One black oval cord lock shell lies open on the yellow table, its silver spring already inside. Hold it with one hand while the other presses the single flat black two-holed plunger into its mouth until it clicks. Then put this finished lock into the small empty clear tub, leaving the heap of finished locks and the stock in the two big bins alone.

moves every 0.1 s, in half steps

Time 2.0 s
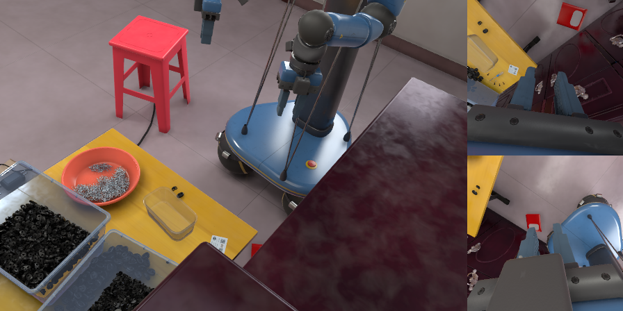C548 R495675523491599486492513599025e542642594 L549677450490599491599510502031e610641510

R499500502493578489500 L494498500503478503500
R499498497494552492500 L482496496506490502500
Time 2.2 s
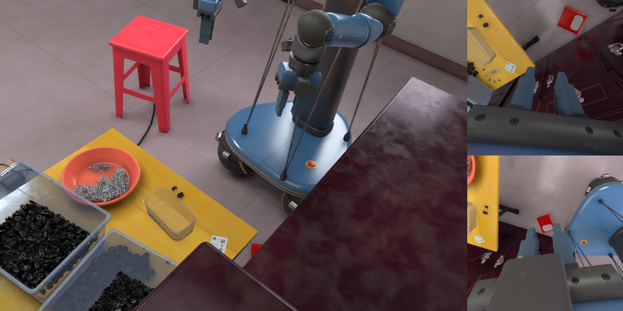C548 R495675523491599487527515595025e542642594 L548677450490599491599511512031e609641509

R499498491496522494500 L465492490511490504500
R491496470495510490500 L448488486518486504500
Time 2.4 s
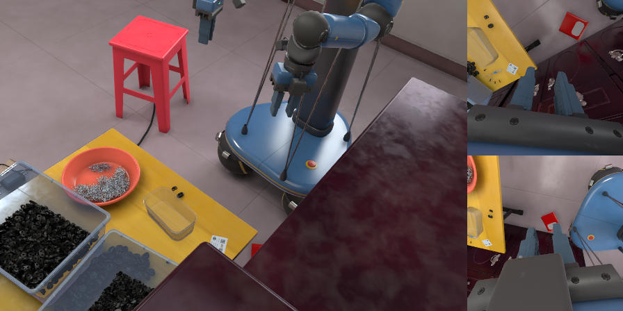C548 R494675521493599485533516593025e541642593 L544676448488599496598512518031e606640506

R483492446493510483500 L436484484521482505500
R475488424491512478500 L426482481523480508500
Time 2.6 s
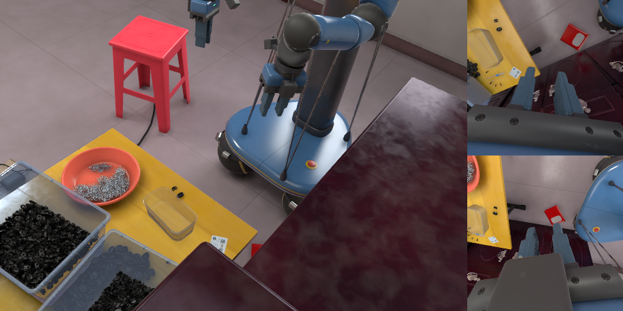C548 R492674514500599483538516591025e537642588 L536674446486599504596513526031e600638500

R474486409487514475500 L427482479525480508500
R472482402486516472500 L427482479525480508500
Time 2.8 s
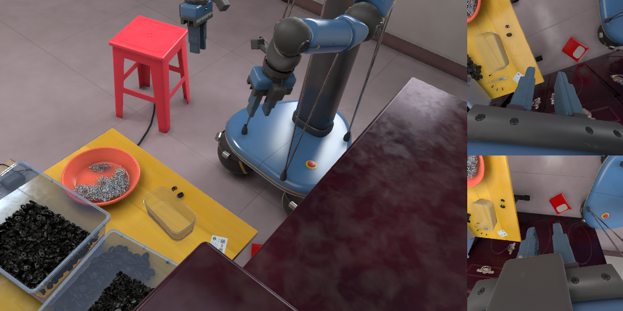C548 R489672503509597478545516588025e531640580 L528672444482598512593513535031e594634494

R470480401485516470500 L426482481525478508500
R470480401485516470500 L425480483525478506500
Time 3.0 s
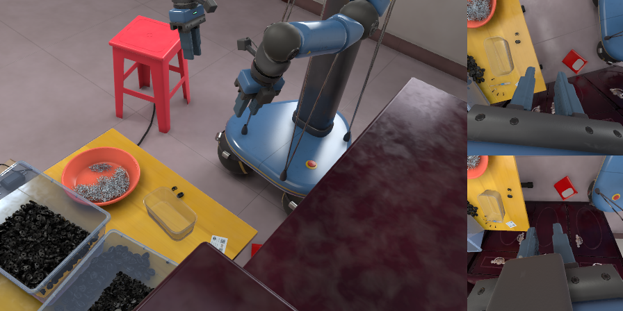C548 R487671495516595474550514585025e524637571 L522671442479596518590512541031e589630488

R470480401484516471500 L426480481523480508500
R470480401484518471500 L426480481523480508500
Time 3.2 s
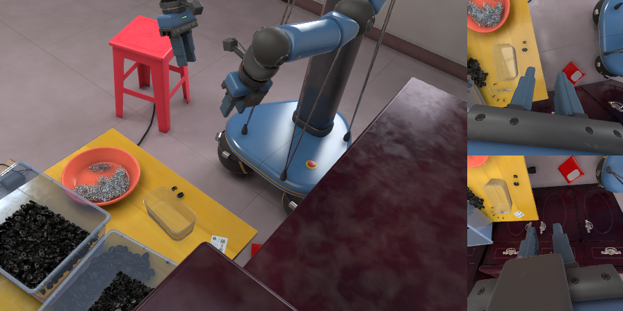C548 R483668481527590467559512580025e517633564 L511668439474593526585510551031e583625482

R468480401484518471500 L426480481525478508500
R469480399484516471500 L424480481525478508500
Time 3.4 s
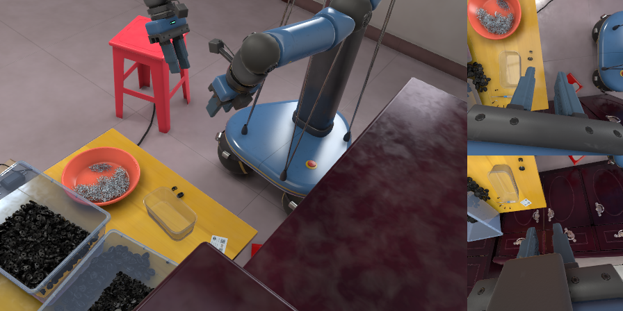C548 R480666470535585460565509575025e511628557 L503666437469589533580507559031e578619477

R469480399484516471500 L427480479523480508500
R470482408486516474500 L432482481519482506500
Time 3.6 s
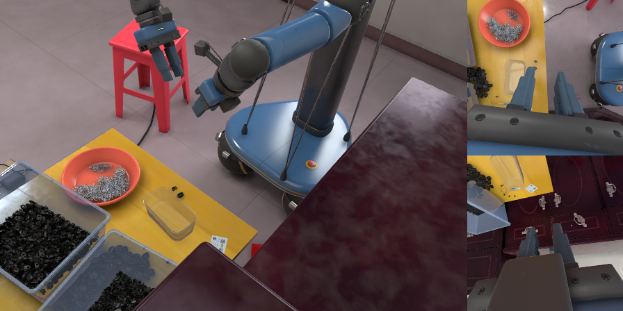C548 R477664459542578454570504571025e505621549 L495664434464585538576503565031e573611471

R474484421489514477500 L444484483517484506500
R481488443491512484500 L463488490511488504500
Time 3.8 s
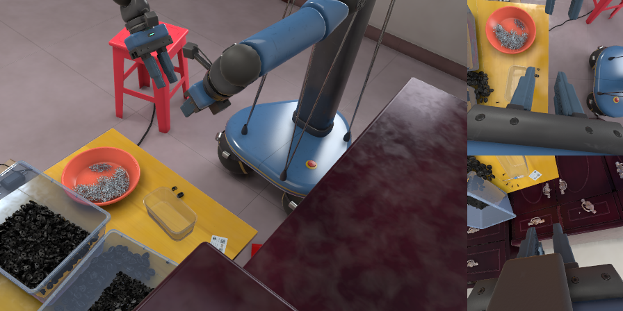C548 R474662450546573449574501567025e499614543 L489662432460582541572500570031e568603466

R489492469494506492500 L483494494506494502500
R498496489497502497500 L494498500
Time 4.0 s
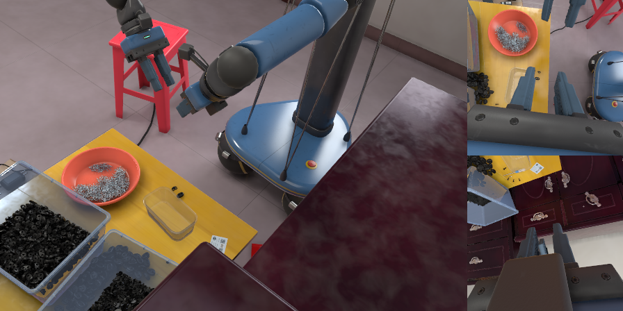C548 R474662448547571447575499566025e497610540 L488662432459581542571499571031e566599464

R499498496
L500500500499500502500
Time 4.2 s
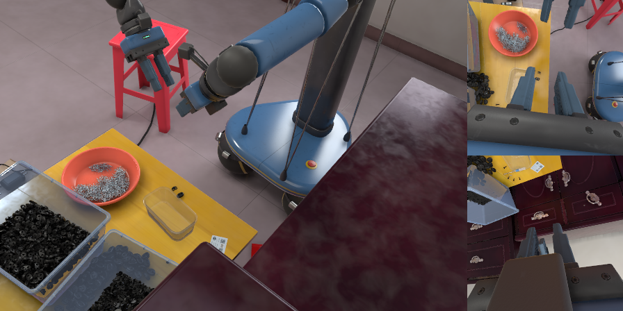C548 R474661448547571447575500566025e497609540 L488662432459581542571500571031e566598464

L500500500
hold
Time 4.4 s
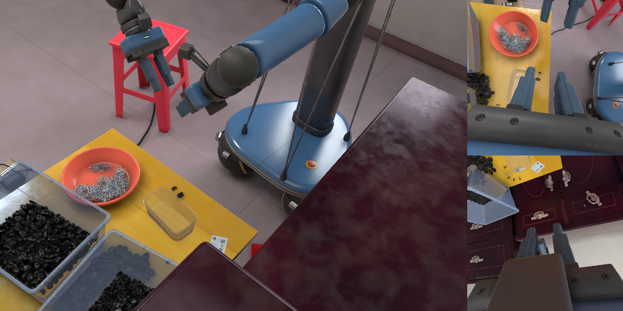C548 R474662448547571447575500566025e497609540 L488662432458581541571500571031e566599464

hold
hold
R501498503e501510503 Le502508501
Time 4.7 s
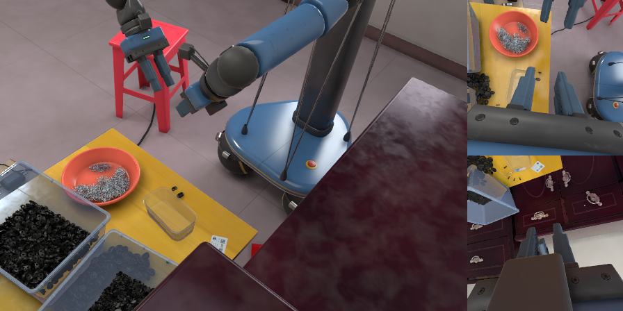C548 R474662448547571447575500566025e497609540 L488662432458581541571500571031e566599464

Re503518503 L500498500e501518503
R500498500e501524503 Le503526503
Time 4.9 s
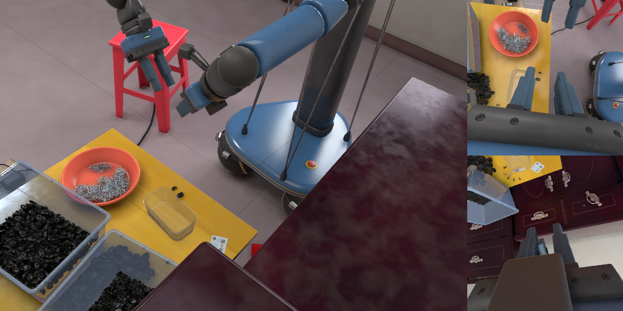C548 R474662448547571447575500566025e497611540 L488662432458581541571500571031e567601465

Re502526501 Le503532503
Re502530501 Le503536503
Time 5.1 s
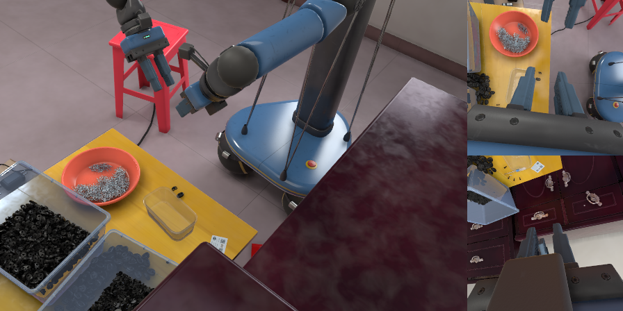C548 R474661448547571447575500566025e497614540 L488662432458581541571500571031e567604465

Re502534501 L500496500e503538503
Re502538501 Le502540501
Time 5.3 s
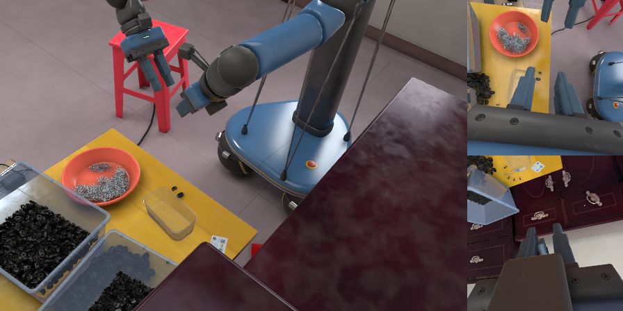C548 R474662448547571447575500566025e497618541 L488662432458581541571500571031e567609465

Re500538500 Le502540501
Re500538500 Le500540500
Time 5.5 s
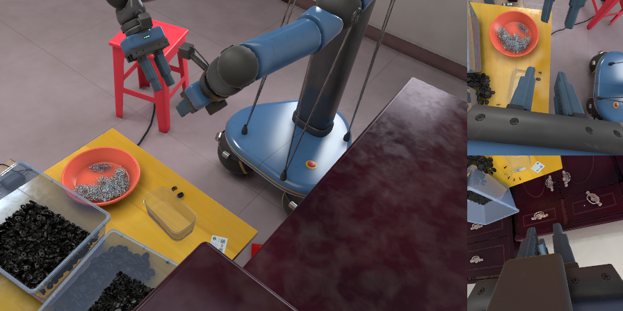C548 R474661448547571447575500566025e497622541 L488662432458581541571500571031e568613465

Re499538497 Le500538500
Re499536497 Le499538497
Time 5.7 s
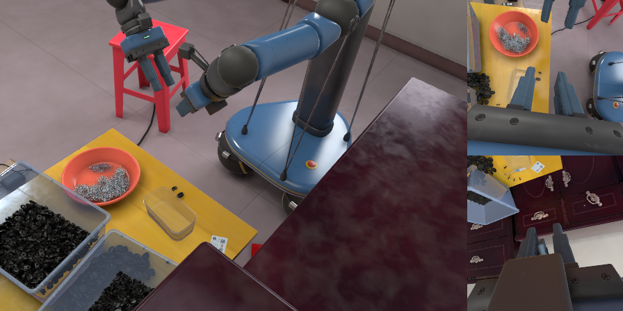C548 R474662448547571447575500566025e497626540 L488662432458581541571500571031e567618465

Re497536497 Le499536497
Re497534497 Le497534497
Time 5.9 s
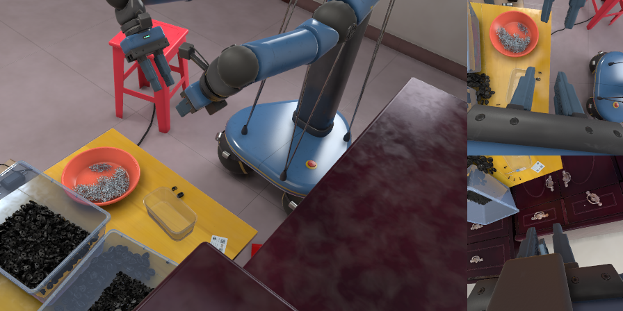C548 R474661448547571447575500566025e497630540 L488662432458581541571500571031e567622465

Re497530497 Le497530497
R500500500e497526497 L500500500e497526497
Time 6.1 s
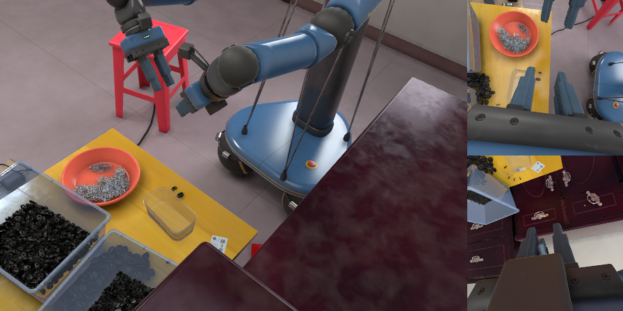C548 R474661448547571447575500566025e497634540 L488662432458581541571500571031e567625465

Re497522497 Le497522497
Re499518497 Le499518497
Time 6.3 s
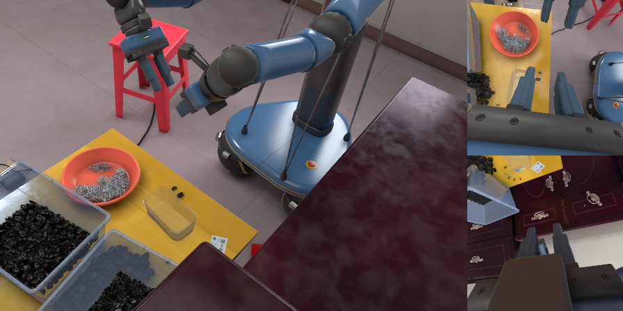C548 R474662448547571447575500566025e496637539 L488662432458581541571500571031e567628465

R502500501 L502500501
Re500510500 Le498508499
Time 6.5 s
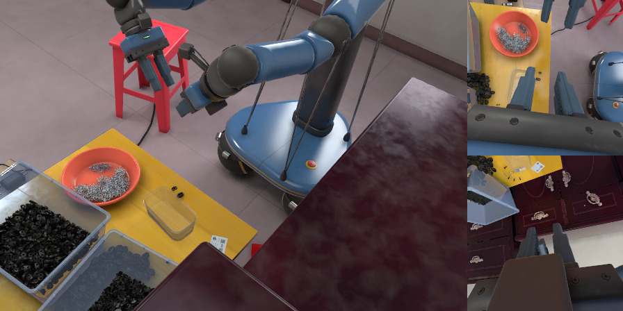C548 R474662448547571447575500566025e496638539 L488662432458581541571500571031e567629464

hold
hold
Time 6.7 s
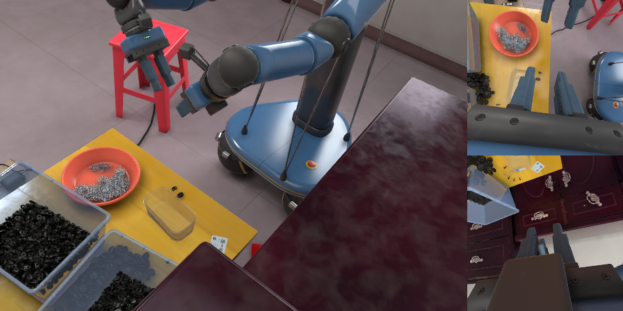C548 R474662448547571447575500566025e496639539 L488662432458581541571500571031e566630464

hold
hold
L499502502
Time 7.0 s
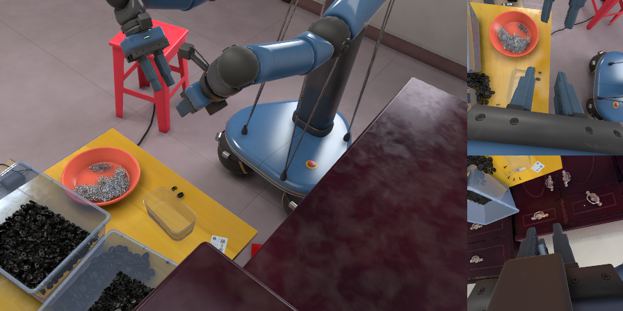C548 R474662448547571447575500566025e496639539 L488662432458581541571500571031e566630464

R500506500e500508500 L499506502e500508500
R500514500e500516500 L500514500e500516500
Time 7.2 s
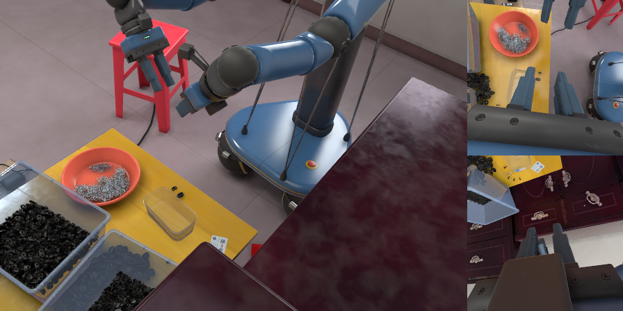C548 R474662448547571447575500566025e496639539 L488663432458581541571500571031e566631464

R500522500e500524500 L500522500e500524500
R500530500e500530500 L500530500e500530500
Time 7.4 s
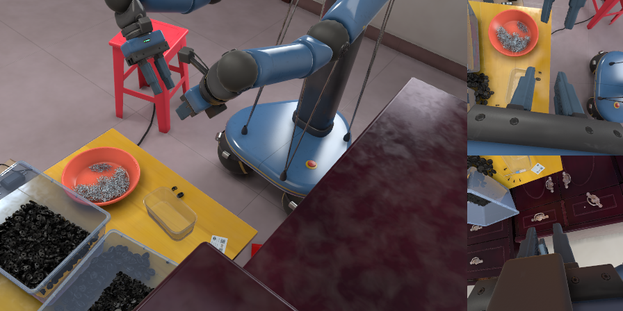C548 R474665448547571447575500566025e496642539 L488665432458581541571500571031e566633464

R500538500e500538500 L502538501e500538500
R500546500e502542501 L502546501e500542500
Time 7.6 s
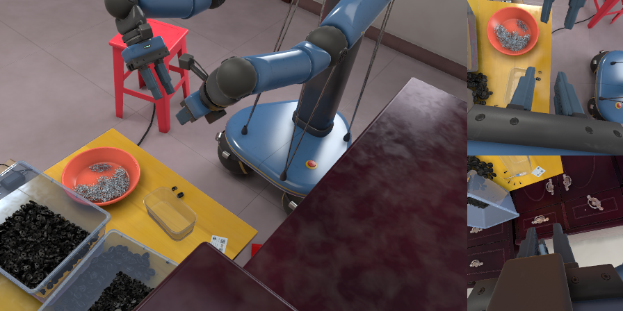C548 R474669448547571447575500566025e496646539 L488669432458581542571500571031e566637464

R500552500e501544503 L500552500e502542501
R500546500e501542503 L500546500e500540500
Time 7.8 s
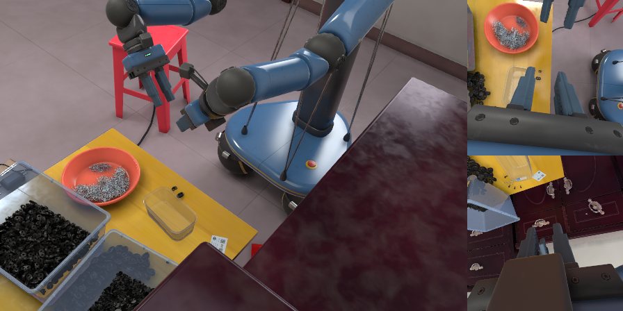C548 R474675448547571447575500566025e496650539 L488675432458581542571500571031e567642465

R499538502e500540500 L500538500e500540500
R499536502e500540500 L500536500e500540500
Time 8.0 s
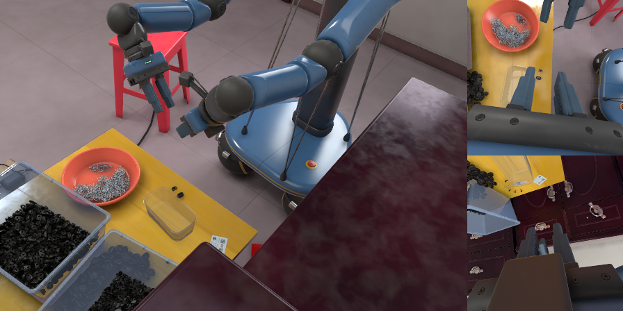C548 R474679448547571447575500566025e496655539 L488680432458581542571500571031e567646465

R502538501e500542500 L500538500e500540500
R502540501e500542500 L500540500e500542500
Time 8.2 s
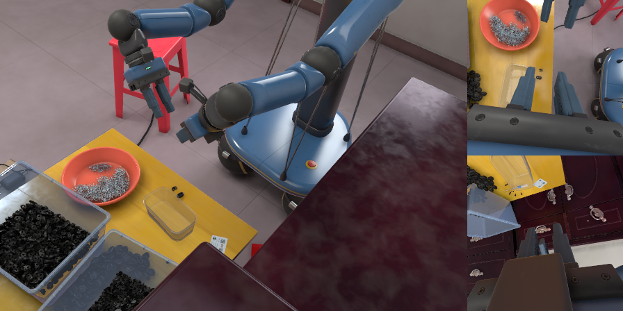C548 R474684448547571447575500566025e496660539 L488684432458581542571500571031e567651465

R500542500e500542500 L500542500e500542500
R500542500e500542500 L500542500e500542500
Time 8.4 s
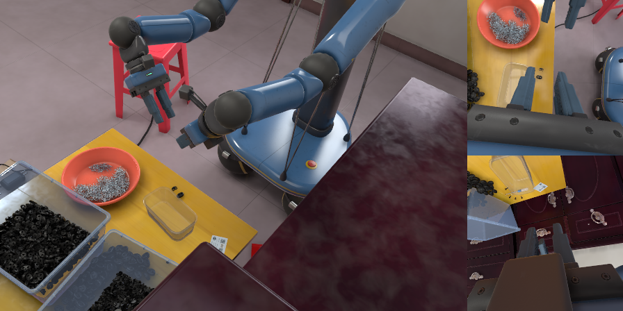C548 R474689448547571447575500566025e496664539 L488689432458581541571500571031e567656465

R500542500e500542500 L502542501e500542500
R500540500e500540500 L502540501e500540500
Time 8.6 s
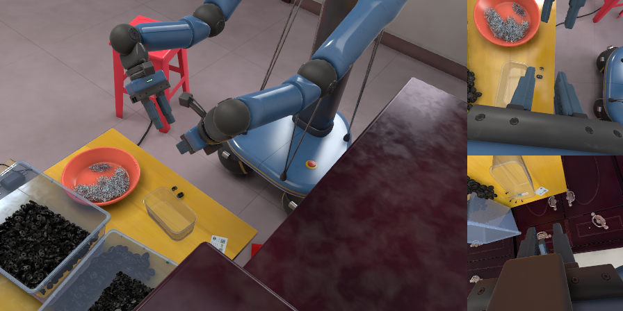C548 R474692448547571447575500566025e496669539 L488693432458581542571500571031e567660465

R500538500e500540500 L500538500e500540500
R500538500e500542500 L500540500e500540500
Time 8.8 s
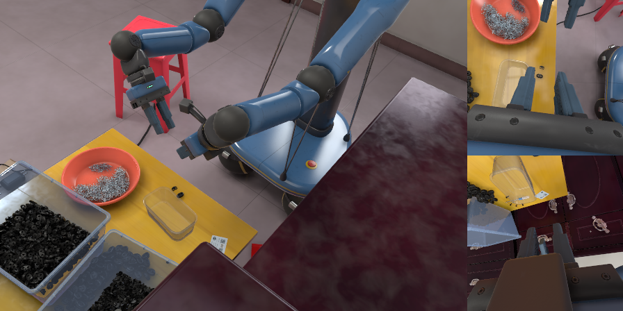C548 R474698448547571447575500566025e496673539 L488698432458581541571500571031e567665465

R500542500e502542501 L500542500e500542500
R500540500e500542500 L500540500e500542500
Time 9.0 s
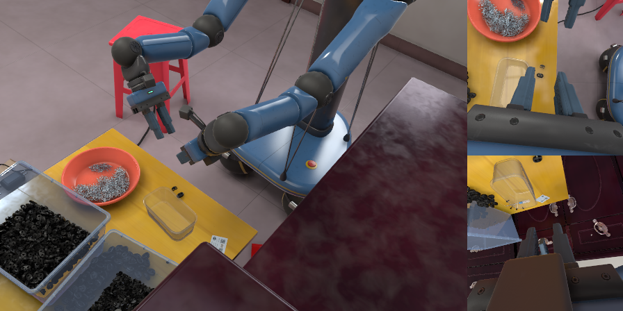C548 R474701448547571447575500566025e496678539 L488702432458581542571500571031e567670465

R502538501e500542500 L500538500e500542500
R502538501e500542500 L499540502e500542500
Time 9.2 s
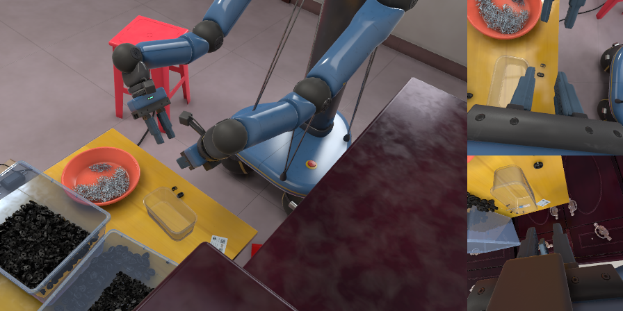C548 R474706448547571447575500566025e496683539 L488706432458581541571500571031e567674464

R500540500e500542500 L501540503e500542500
R500542500e500542500 L502542501e500542500
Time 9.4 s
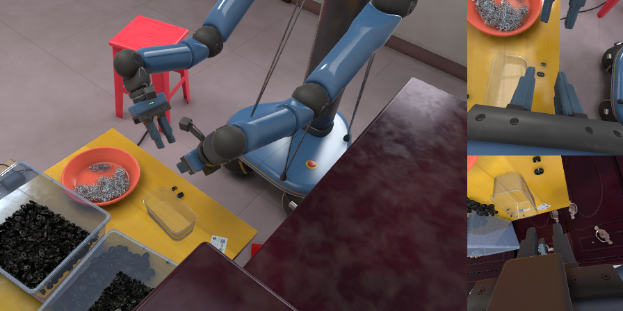C548 R474712448547571447575500566025e496687539 L488712432458581542571500571031e567679465

R500542500e500542500 L500542500e500540500
R500542500e502542501 L500540500e500540500
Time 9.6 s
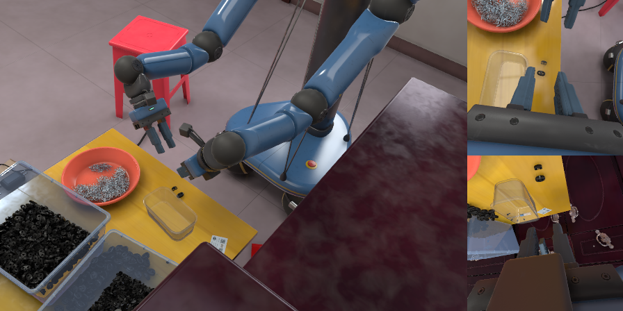C548 R474716448547571447575500566025e496692539 L488717432458581542571500571031e567684465

R500538500e500542500 L500538500e500540500
R499538502e500542500 L500538500e500540500
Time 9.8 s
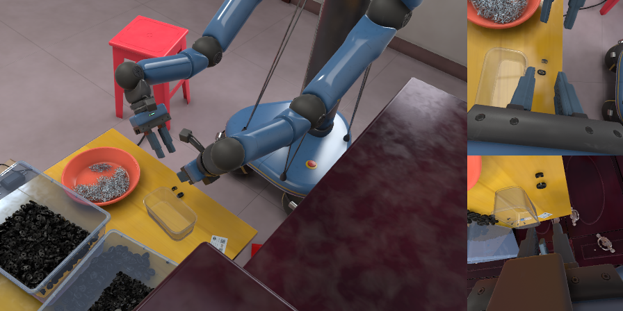C548 R474721448547571447575500566025e496697539 L488721432458581542571500571031e567688465

R500540500e500542500 L500540500e500540500
R500538500e500542500 L500536500e500540500
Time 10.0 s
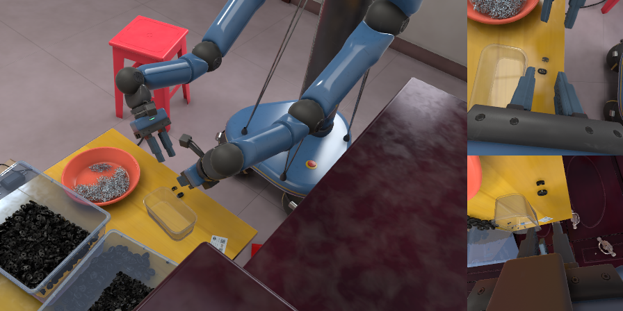C548 R474725448547571447575500566025e496701539 L488726432458581542571500571031e567693465

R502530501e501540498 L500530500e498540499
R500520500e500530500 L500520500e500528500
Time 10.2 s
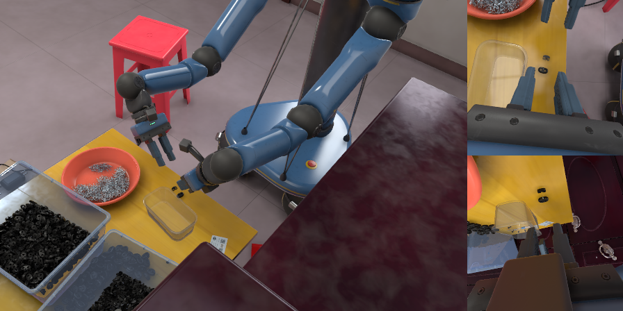C548 R474729448547571447575500566025e496706539 L488729432458581541571500571031e566697464

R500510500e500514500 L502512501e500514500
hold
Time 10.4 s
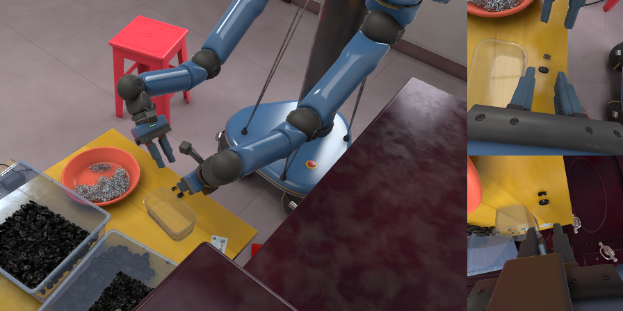C548 R474730448547571447575500566025e496707539 L488731432458581541571500571031e566699464

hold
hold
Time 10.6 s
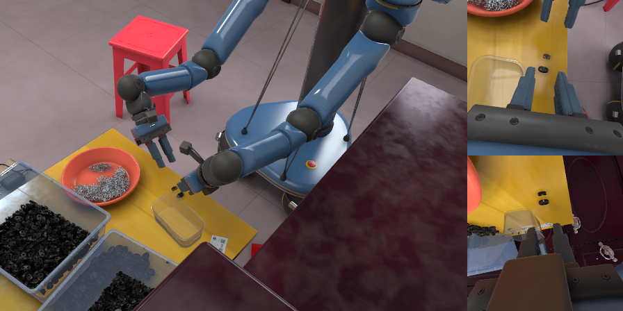C548 R474730448547571447575500566025e496707539 L488731432458581541571500571031e566699464

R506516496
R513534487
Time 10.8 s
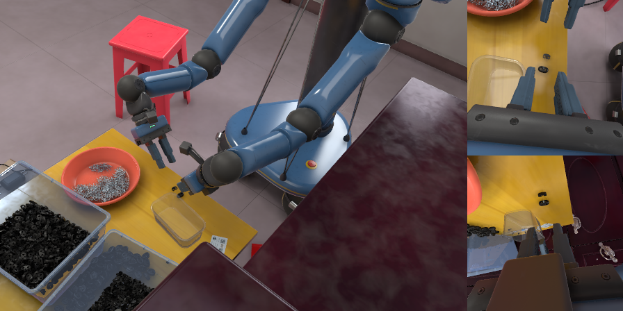C548 R474732447547571447575500566025e496708539 L488731432458581541571500571031e567699464

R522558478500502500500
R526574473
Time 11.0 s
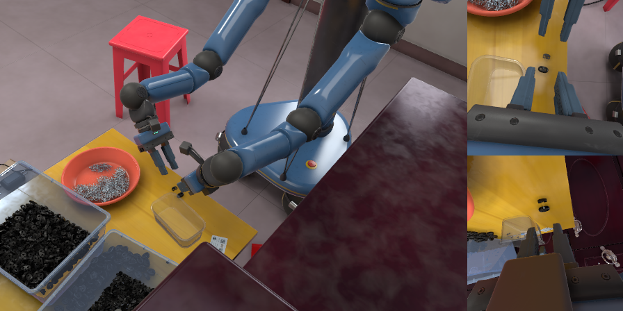C548 R476738445547571447576500566025e498709538 L488731432458581541571500571031e567699464

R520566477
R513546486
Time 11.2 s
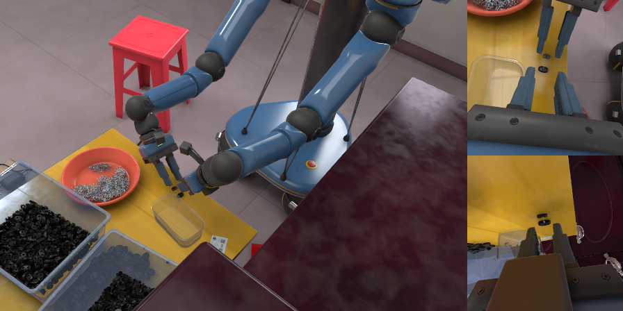C548 R479745442547571447576500565025e499709538 L488731432458581541571500571031e567699464

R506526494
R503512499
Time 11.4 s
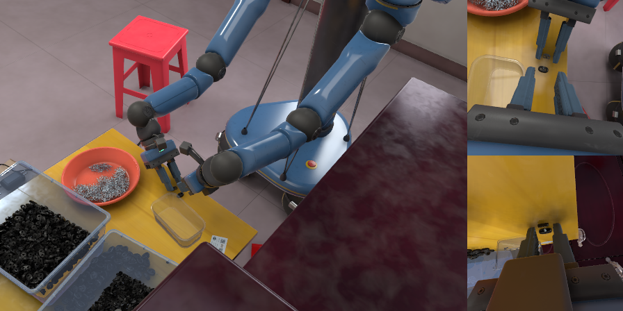C548 R480748441547571446576500565025e500709537 L488731432458581541571500571031e567699464

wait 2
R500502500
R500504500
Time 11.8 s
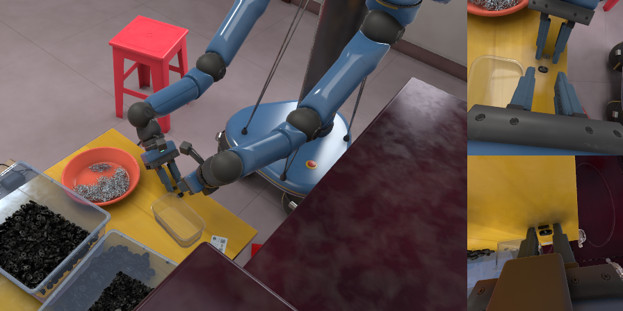C548 R480749441546571446576500565024e500709537 L488731432458581541571500571031e567699464

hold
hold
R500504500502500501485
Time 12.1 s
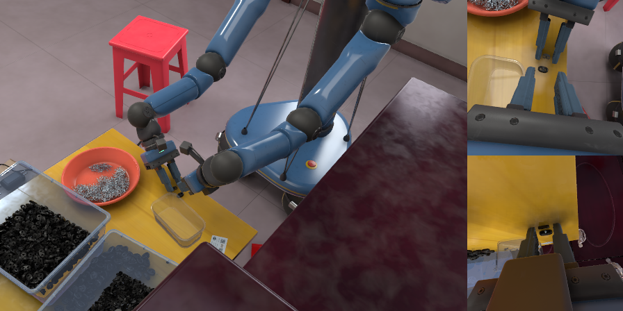C548 R480749441546570446576500565025e500709537 L488731432458581541571500571031e567699464

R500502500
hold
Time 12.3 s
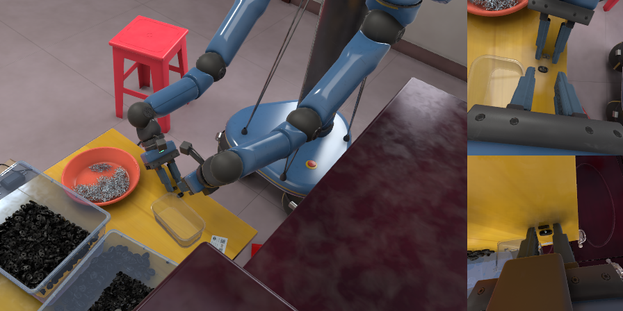C548 R480749441546571447576500565024e500709537 L488731432458581541571500571031e567699464

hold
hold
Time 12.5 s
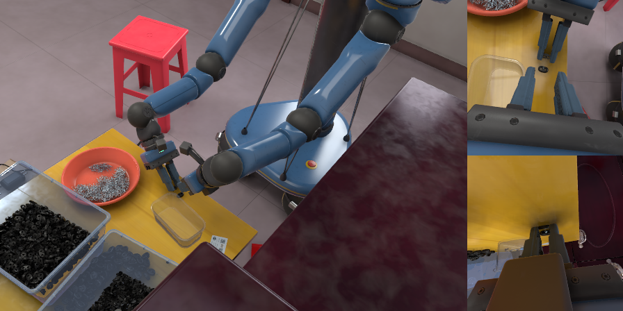C548 R480749441546571447576500565015e500709537 L488731432458581541571500571031e567699464

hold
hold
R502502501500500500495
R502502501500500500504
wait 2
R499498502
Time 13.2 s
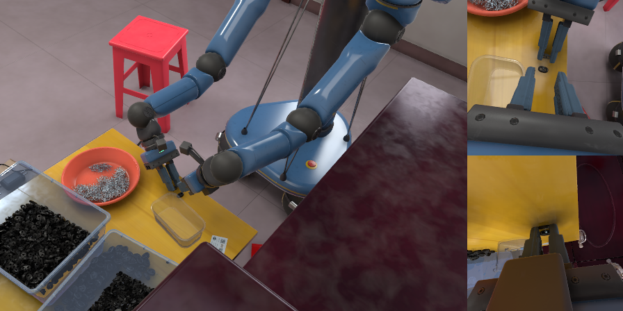C548 R480749441546571446576500565015e500709537 L488731432458581541571500571031e567699464

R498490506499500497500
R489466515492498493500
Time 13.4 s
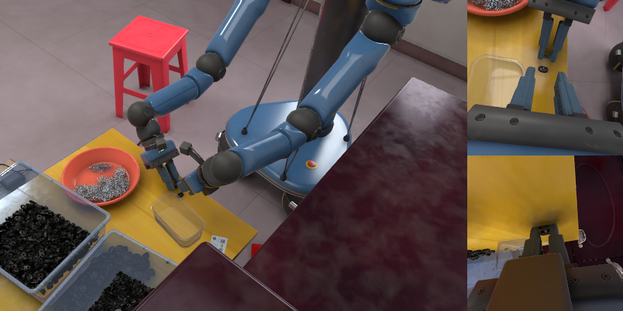C548 R480748442546570446576500565015e500709538 L488731432458581542571500571031e567699464

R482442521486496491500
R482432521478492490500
